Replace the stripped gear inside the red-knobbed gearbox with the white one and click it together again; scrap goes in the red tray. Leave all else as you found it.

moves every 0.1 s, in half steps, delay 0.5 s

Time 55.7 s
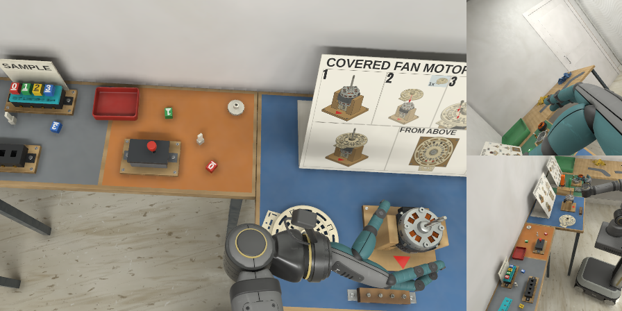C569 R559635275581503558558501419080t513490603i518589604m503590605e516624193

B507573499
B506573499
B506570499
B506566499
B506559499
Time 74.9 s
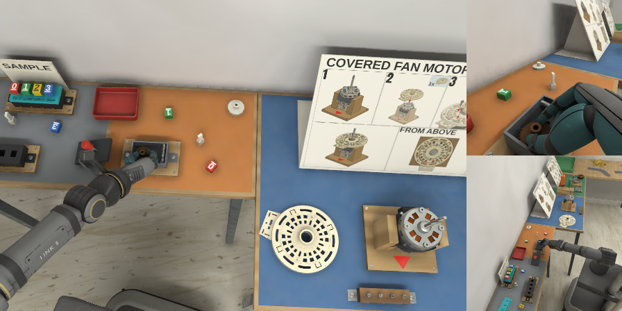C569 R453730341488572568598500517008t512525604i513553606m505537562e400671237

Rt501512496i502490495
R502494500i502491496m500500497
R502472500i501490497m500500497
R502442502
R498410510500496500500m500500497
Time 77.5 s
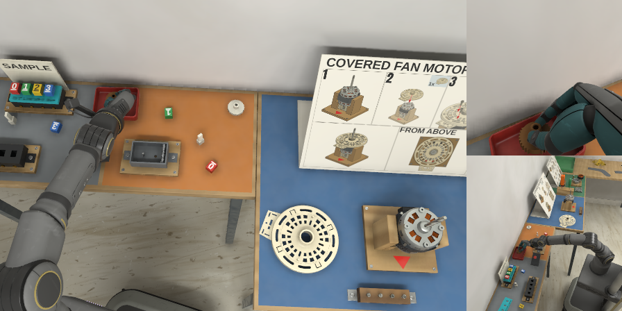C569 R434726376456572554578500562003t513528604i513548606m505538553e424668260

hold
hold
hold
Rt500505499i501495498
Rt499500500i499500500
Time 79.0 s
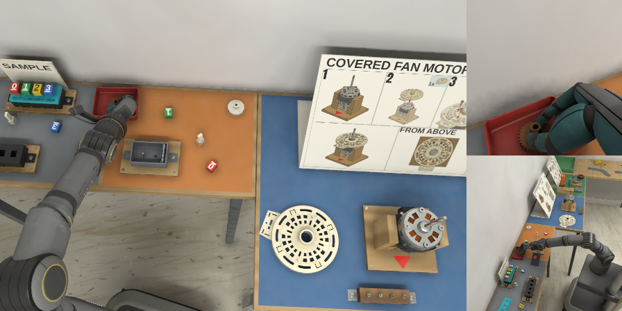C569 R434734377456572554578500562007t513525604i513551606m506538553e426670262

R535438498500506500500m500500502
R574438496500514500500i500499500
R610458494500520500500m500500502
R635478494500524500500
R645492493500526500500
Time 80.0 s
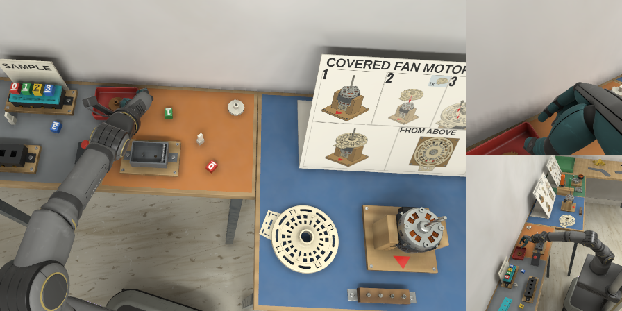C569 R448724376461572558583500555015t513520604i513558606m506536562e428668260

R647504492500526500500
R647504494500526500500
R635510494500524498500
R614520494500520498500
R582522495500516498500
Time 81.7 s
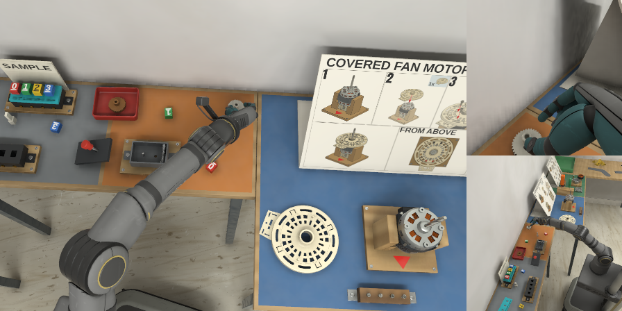C569 R510728372486572568598500520015t513520604i513558606m506536562e447676271

hold
R499512506
R496524513
R494536521
R494538523
R497528518
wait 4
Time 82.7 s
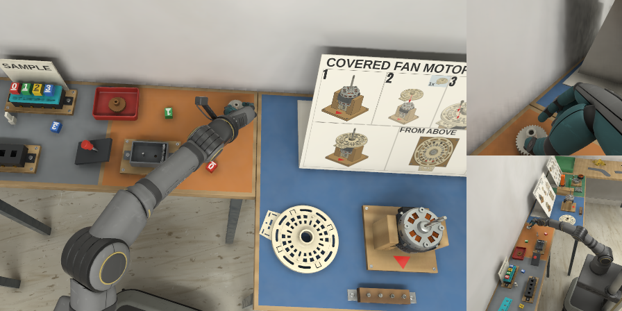C569 R509731375486572568598500520015t513520604i513558606m506536562e447678273

Rt500504500i500494500
hold
Rt500504500i500494500
Rt500504500i500493500
Rt500504500i501493500
Rt500504500i501493499
Rt500501500
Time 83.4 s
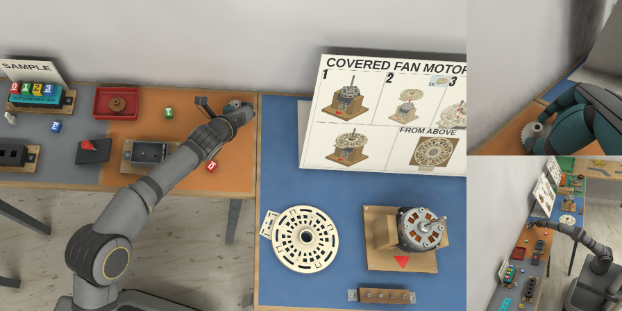C569 R509734376486572568598500520014t513520604i513557606m506536562e447681275

Rt500505499i501494498
Rt501509497i502491497m500500498
Rt501512496i502489496m500500497
R498482498
R495450495t501511497i501488496m500500497
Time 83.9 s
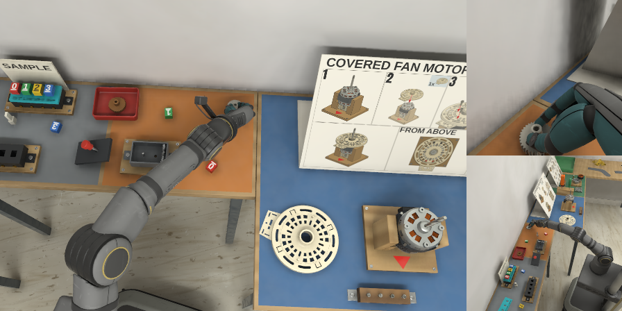C569 R509734376486572568598500520004t513525605i513548606m506536562e447681275

R473428481m500500497
R440426460
R408444440m500500497
R388466427
R379484419498502500500
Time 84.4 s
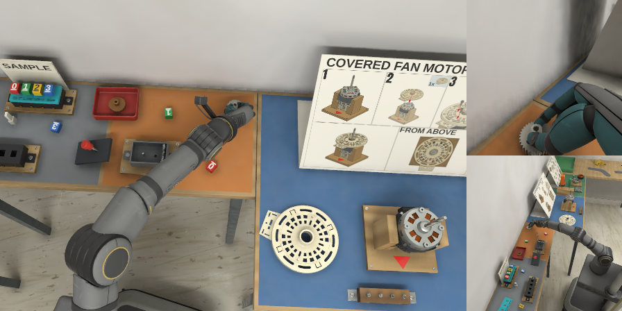C569 R509734376486572568598500520003t513526604i514547606m506536560e447681275

R374492416m500500498
R374496416
R374496416500502502500
R374498416m500501499
R374498416500502502500
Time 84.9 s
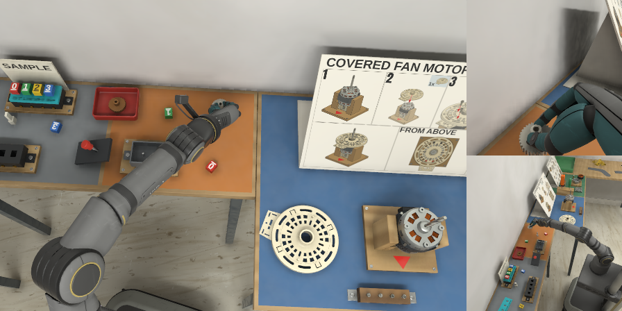C569 R497722369486571569598500520003t513526604i513546606m506537555e437671266

R381500422
R398508432
R427512451500502500500
R458510473
hold
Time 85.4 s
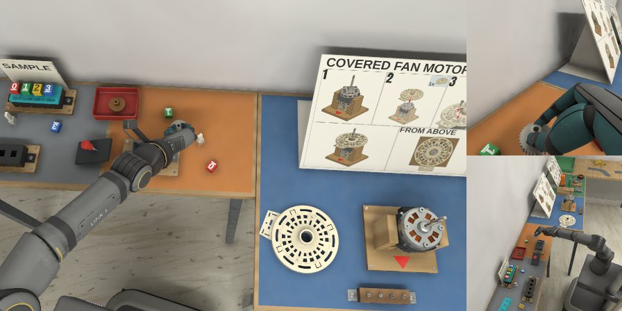C569 R473721353487571569598500519003t513526604i513546606m506537553e416665249

hold
R500500500
hold
hold
R504504501
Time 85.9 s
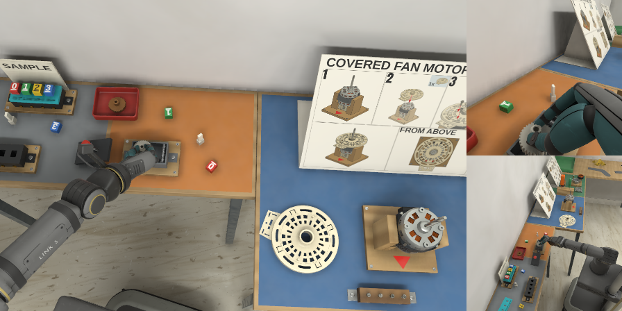C569 R454722341487571569598500518003t513526604i513546606m506538553e401670235

R506510503
R506520503
R504530503
R504536501
R502538500
R502528500
hold
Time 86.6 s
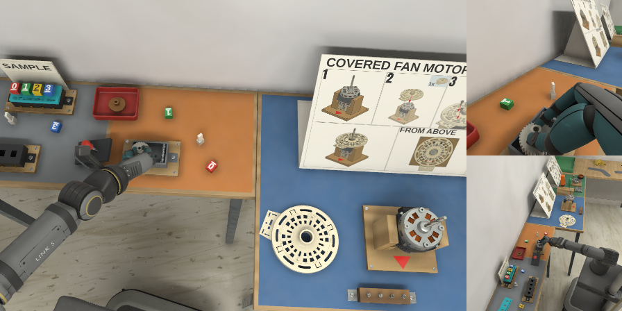C569 R453723341487571569598500518003t513526604i513546606m506538553e400670234

hold
hold
Rt501509498i501491497
Rt500503499i500497499
Rt500499500i500501500
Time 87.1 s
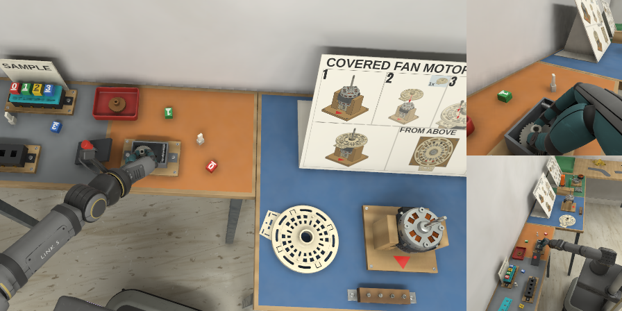C569 R453729341488571569598500517003t513526604i513547606m506538553e400671237

Rt500499500i500501500
Rt500498500i500502500
R502500500t500497500i500502500
Rt500495500i499506499m500500501
Ri499508499m500499504
Rt499496500i499508499
Rt499496500m500499506
R500496500t499496500i500501500
R500478500i500498500m499500504
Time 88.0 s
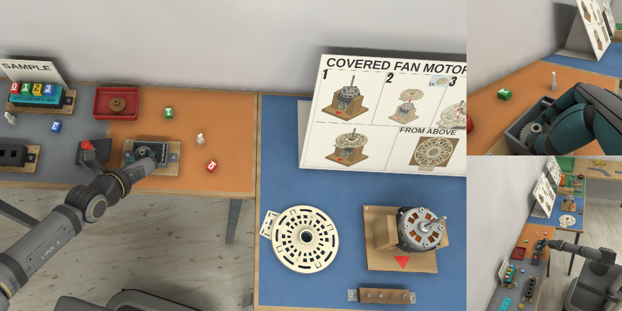C569 R453730341487571569598500518007t513523604i513549606m506538553e400671237

R500458500
R502458500t499496501m500500502
Rt500500501
R502488500t500504500
R502496500t500506500
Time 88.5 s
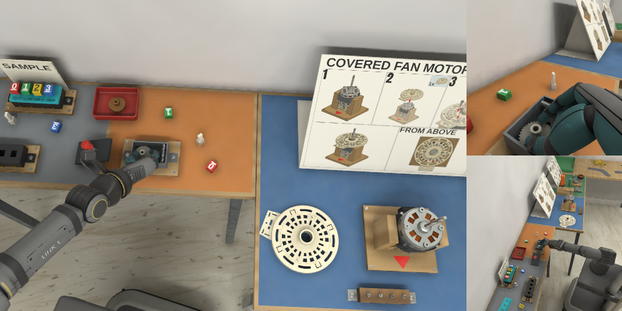C569 R454730341487572569598500518012t513521604i513557605m506536560e400671237

Rt500505500
hold
hold
hold
R504500501
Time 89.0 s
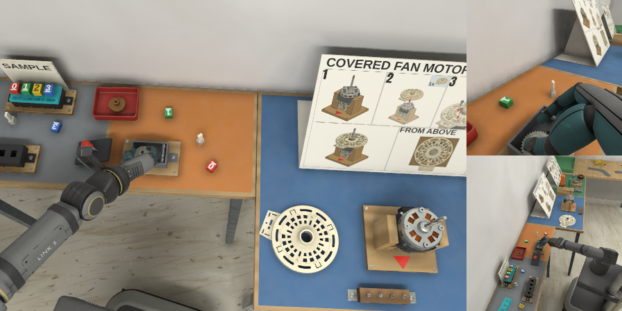C569 R453724341487572569598500518013t512520605i513555605m506536562e400670235

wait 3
R495498503497488495500t500496500i500503501
R487494504493474493500t500491500i500509501
R479492505490460488500t500486499i500513500
R475490504488454488500t500483500i500516500
R473490504488452486500t500482500i500517500
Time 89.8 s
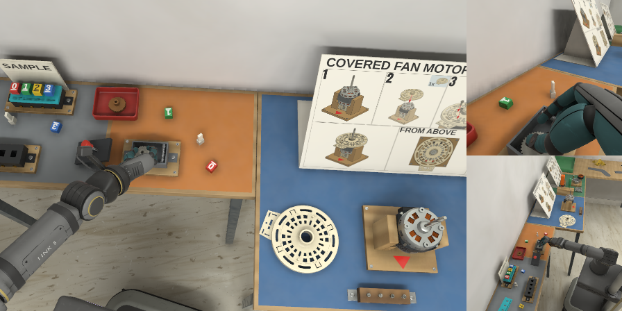C569 R454724341487571569598500518009t513524605i513555605m506536562e400670235

R471488505488450486500t500487500
R471488505488450486500
R471488505488448486500
R471488505488448486500
R471488505488448486500
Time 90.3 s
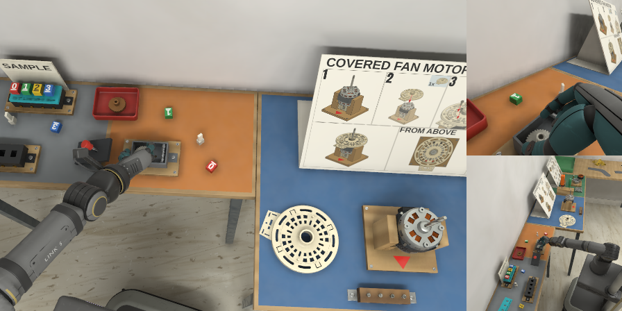C569 R450723341480575563594497534028t512511605i513568606m506536562e408664233

R471490505488450486500
R471490505488450486500
R471488505488450486500
R470486507488450486500
R468484507488450486500
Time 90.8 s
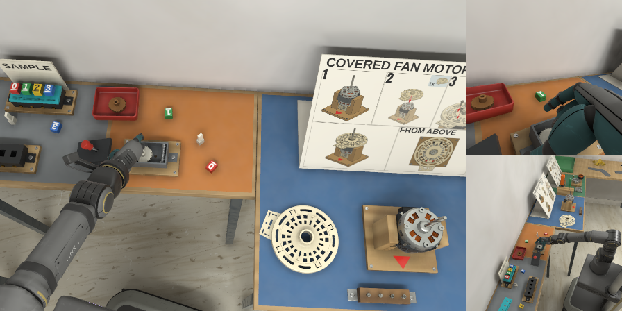C569 R444721342469583547577492564047t512498605i513580606m506536562e425656230

R466486507488448486500
R465488506488448486500
R467490505490448486500
R467490505490452488500
R473492504490456488500
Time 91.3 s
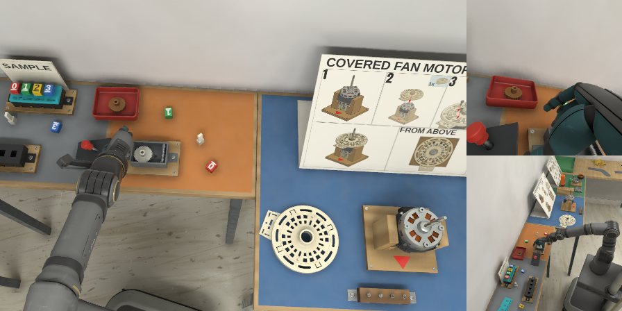C569 R438720342465589528550492586047t512498605i513580606m506536562e438654232

R481494503493470493500
hold
hold
hold
hold
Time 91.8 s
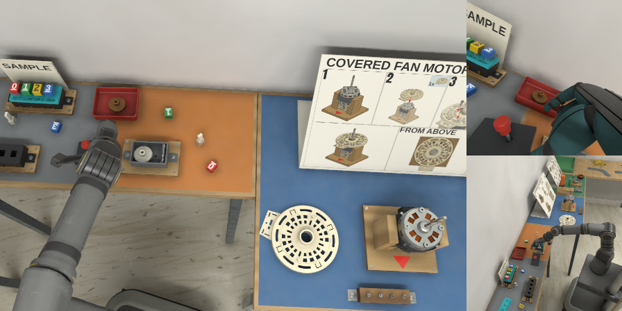C569 R431718343468594509517496598047t512498605i513580606m506536562e434656237

R500520502
R496540501498500500500
R492558501
R488562500
R490560500
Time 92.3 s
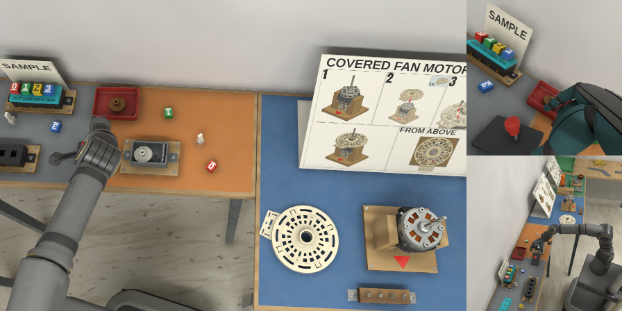C569 R429717343470595502504499600047t512498605i513580606m506536562e433657240

R490554500
R494538501
hold
hold
hold
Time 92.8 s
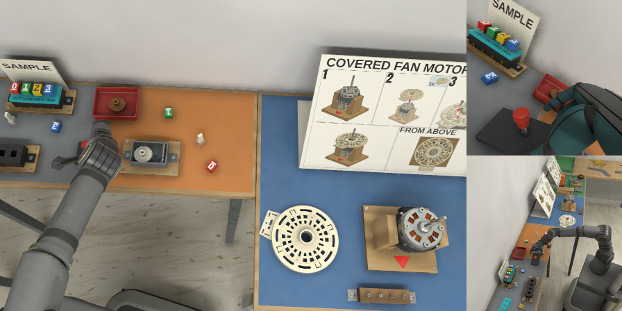C569 R427725343470595501504500600047t512498605i513580606m506536562e431658242

R500500500
hold
hold
hold
R500498500
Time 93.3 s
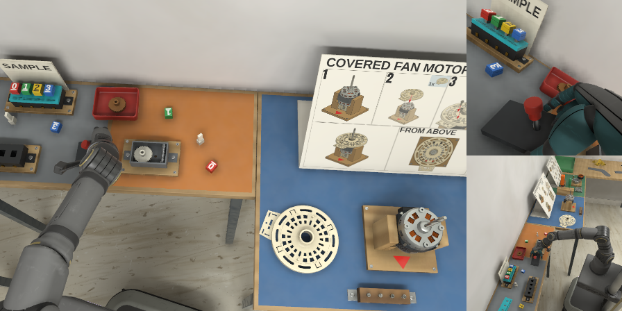C569 R426731343470595501504500600047t512498605i513580606m506536562e430659244

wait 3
Rt500502500i500499500
Rt500508500i500493500
Rt500511500i500490500
Rt500511500i500490500
Rt500502500i500501500
Rt501504500i501496500m500500499
Rt501511500i501488500m500500498
Rt501516499i501482499m500500497
R502494500i501484499m500500497
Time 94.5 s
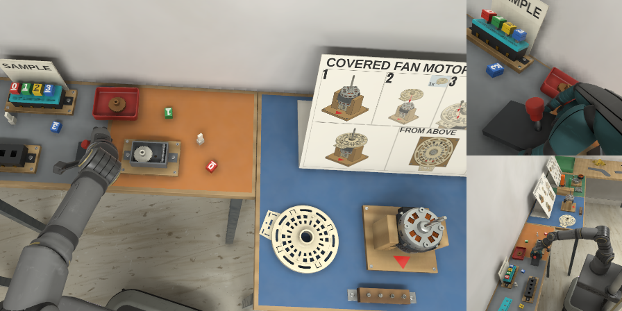C569 R425731343470595501504500600036t512505605i513573606m506536562e430659244

R502466500t501518498i501483498m500500497
R508432499499500504500m500500497
R535408498500500512500
R571402498500500524500m500500497
R608422495502500537500e533500511
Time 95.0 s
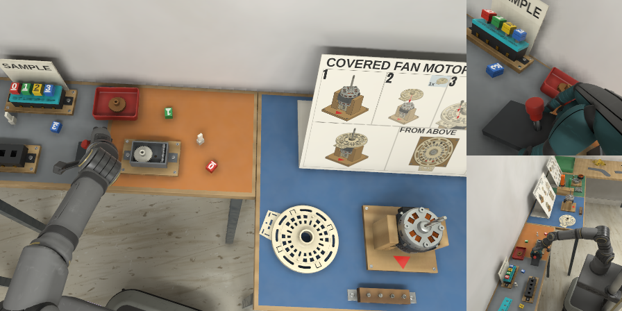C569 R425731343470595501504500600035t513507605i513572606m506536560e430659244

R634446496503500545500
R647470494504500549500m500501498
R647488496504498549500
R620516495503498541500
R586540496503500531500
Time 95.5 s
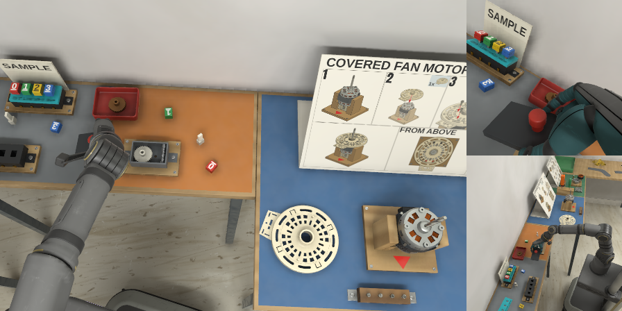C569 R431718343463593501504500600034t513507605i513572606m506536555e433657242

R547540498501500518500
hold
R508510499
hold
hold
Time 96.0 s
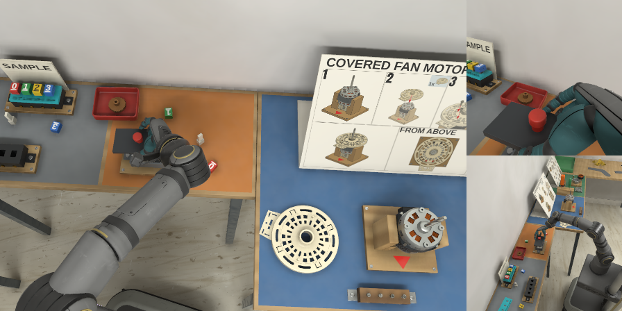C569 R456714342437578503504500600035t513507605i513572606m506537553e440661252

hold
hold
R502502500500500502500
R502506498497500504500
R502512498
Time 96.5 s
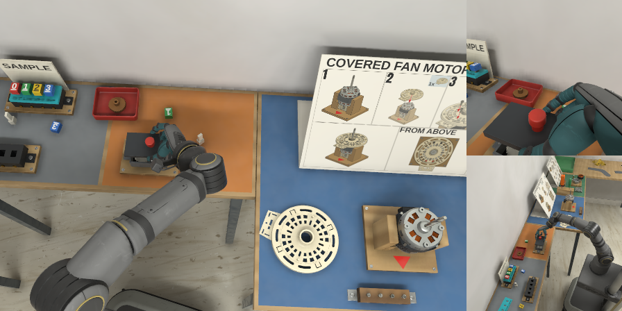C569 R460718341433574503504499600035t513507605i513572606m506537553e443664257

R502516498
R500520498500500502500
R500522500
R500524500
R500526500
R500528500
R500528500
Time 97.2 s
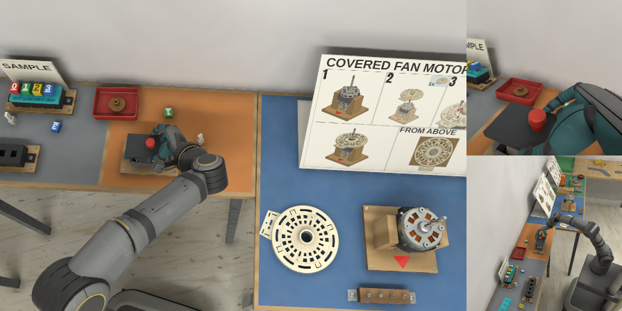C569 R460719341431573502504500600035t513507605i513572606m506537553e444665258

R500520500
hold
hold
hold
R500504500501500496500t501525496i502475496m500501500
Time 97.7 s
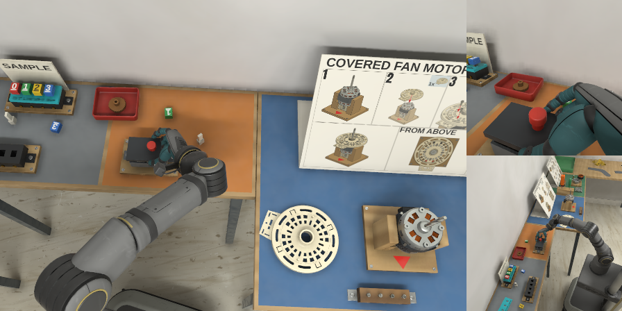C569 R460724341431572502504500600035t513507605i513572606m506537553e444666260

R500508500501502494500t501526496i502473496
R500514500t501528495i503471495e489502504
R502520500501500496500
R502524500
R500526502498500498500
hold
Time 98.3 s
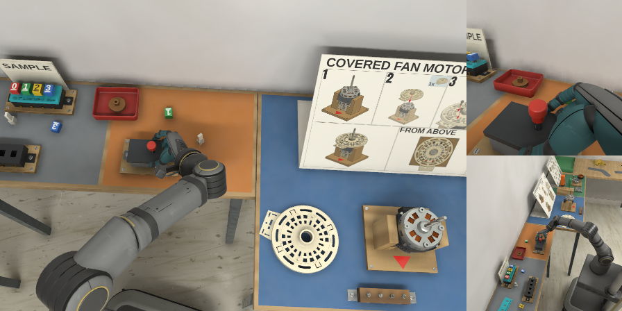C569 R460727341431573502504500600035t513507605i513572605m506537553e444666260

hold
R498510502t500529494
R498500500
R498492500
R498486500
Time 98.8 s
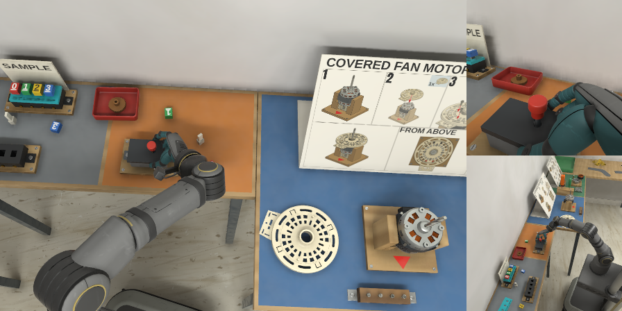C569 R460728341433574504504499600035t515508605i515572606m506538553e443666261

R500486502
hold
hold
R502492500
Rt505529494i502472494
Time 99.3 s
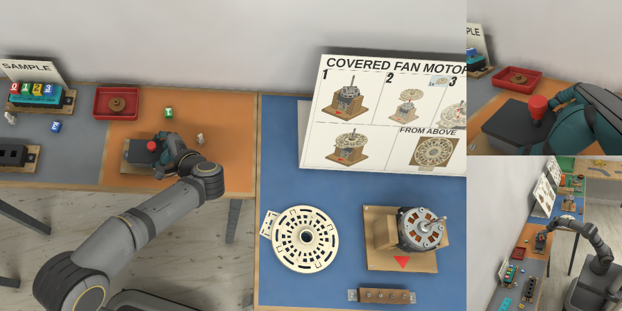C569 R460728341434575503504499600034t514508605i515572606m506538553e443666261

hold
Rt502515499i501486499
Rt500501500i501500500
Rt500499500i501501500
Rt501499500i501502500
Rt501499500i501502500
Rt501498500i501502500
Rt501492499i500507500m500499503
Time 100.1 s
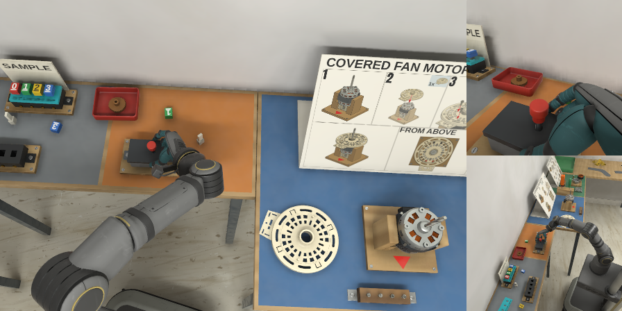C569 R460727341434575503505500600035t511507604i512571605m506538553e442666260

Rt501494500m500500505
Rt501497500i500503500m500500505
Rm500500505
R508486499i500499500m500499504
R523460498m500499503
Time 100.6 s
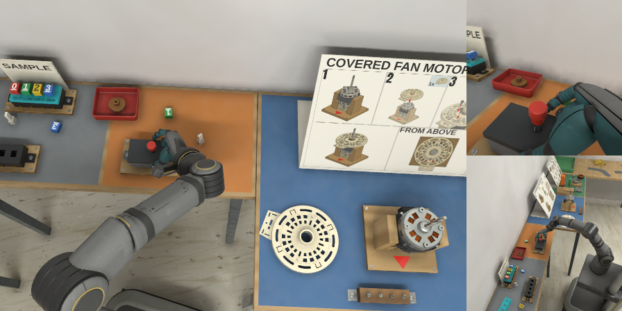C569 R460726341434575503505500600041t511503604i513575605m506538553e443666260

R541428499m500499502
R551398498
R553388499
R549390498
R539414498
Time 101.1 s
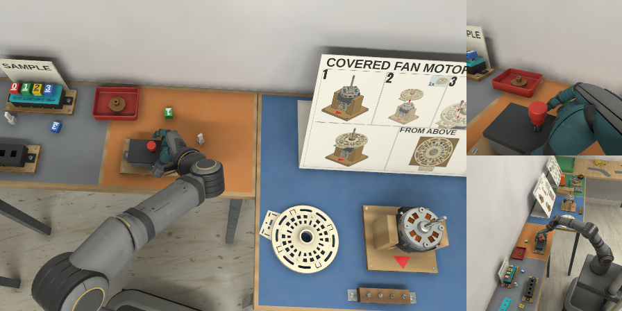C569 R461726341434575503504500600047t513498604i513579606m506537561e443666260

R525448498
hold
hold
hold
hold
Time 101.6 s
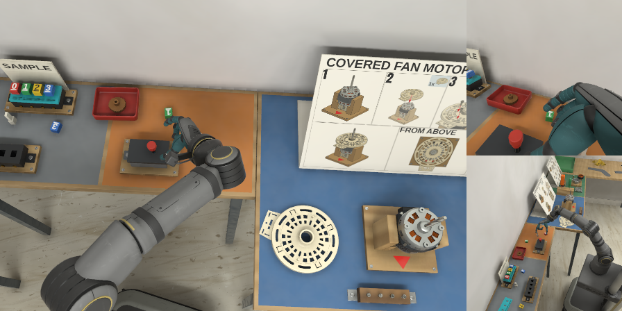C569 R470707341434575503505500600046t513499604i513579606m506536562e446665258

hold
hold
hold
hold
hold
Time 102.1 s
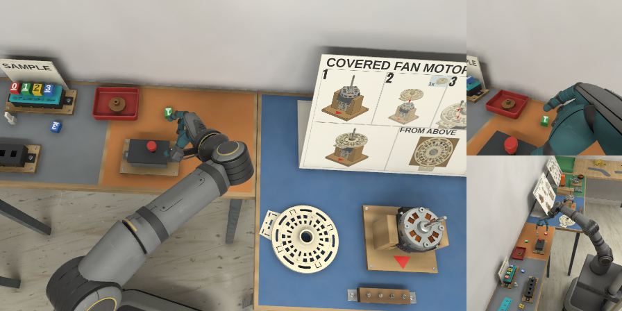C569 R472702341434575503505500600046t513499604i513579606m506536562e448665258

hold
hold
hold
hold
hold
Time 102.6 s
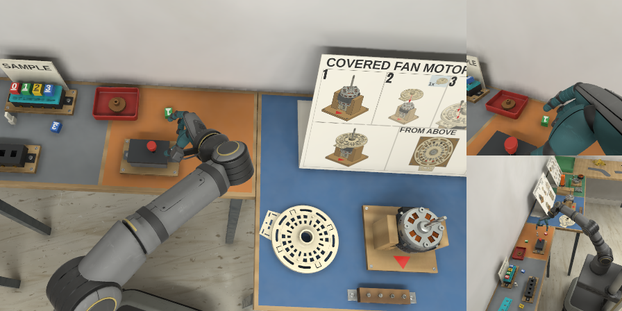C569 R472702341434575503505500600046t513499604i513579606m506536562e448665258

done
